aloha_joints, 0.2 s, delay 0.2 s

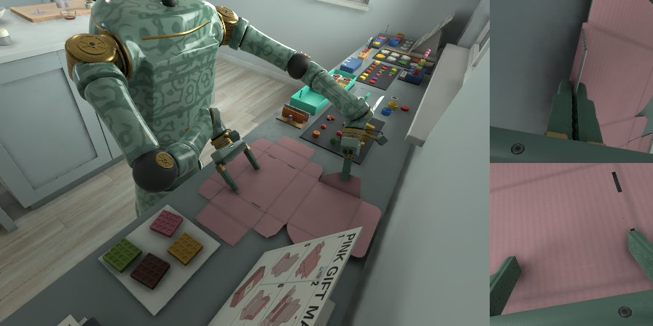R joints 77 18 -107 126 59 -129 156, 433 -41 798, 73 0 -68, 0 -100 0, 110. L joints 82 27 -74 56 117 -64 37, 694 130 829, 28 -58 -77, -6 -81 59, 2. Torso joints 240. Base. Camera 732 -547 1389, -38 63 -67, 81 58 8
[1.424, 0.473, -1.298, 0.986, 2.040, -1.110, 0.640, 0.02, 1.351, 0.321, -1.874, 2.193, 1.025, -2.247, 2.723, 1.00, 0.240, 0.000, 0.000, 0.000]

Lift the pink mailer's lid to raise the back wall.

[1.289, 0.685, -1.190, 1.339, 1.986, -0.799, 0.407, 0.00, 1.349, 0.327, -1.887, 2.173, 1.010, -2.187, 2.699, 1.00, 0.240, 0.000, 0.000, 0.000]
